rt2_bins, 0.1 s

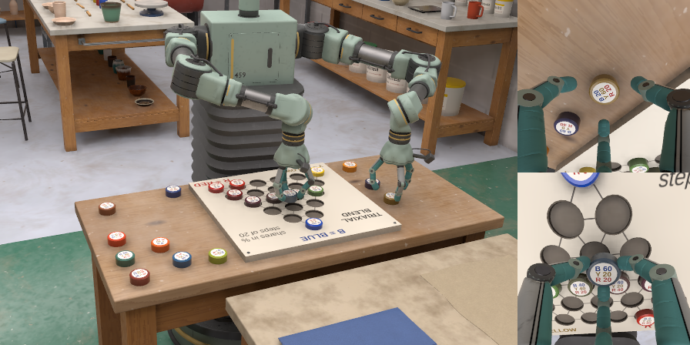R 509 2 60, -1 0 -100, -45 -89 1, 40, tips 0 -28 146, 24 14 146, -24 14 146. L 507 315 40, 0 0 -100, 99 -17 0, 78, tips 0 47 146, 41 -24 146, -41 -23 146. Base. Camera 2012 -536 853, -87 26 -42, 27 96 4

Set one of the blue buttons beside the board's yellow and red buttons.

0 128 129 124 128 128 128 211 128 128 128 128 128 128 128 128 128 128 128 128 128 128 128 114 128 128 128 128 128 128 128 128 128 128 128 128
